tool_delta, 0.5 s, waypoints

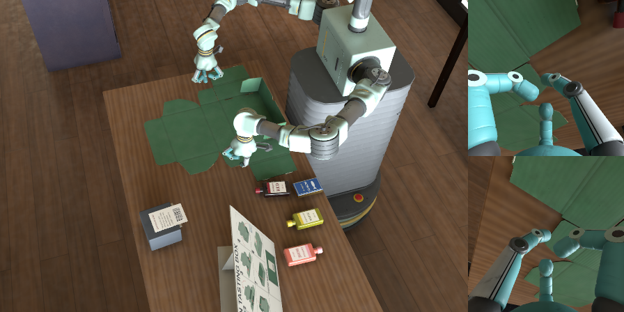R -107 1547 1582, -3 100 -2, 33 -1 -95, 10, tips 0 0 147, 16 10 108, -16 9 108. L 43 1547 1146, -4 100 0, 33 1 -95, 10, tips 0 0 146, 17 -10 108, -16 -10 108. Base. Camera 1586, 1 80 61, 100 -1 0

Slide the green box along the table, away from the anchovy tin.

R498501525501501500501t500500500i500500500m500500500 L498499525499501500501i500500500m500500501 B500500500
